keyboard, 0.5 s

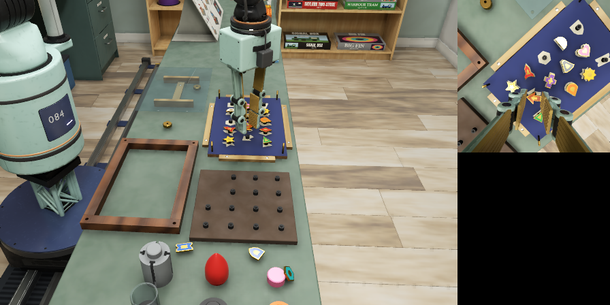R 49 525 845, 0 100 0, 79 0 61, 30. Base. Camera 589, 0 60 80, 100 0 0

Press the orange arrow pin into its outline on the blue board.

> f12 x30
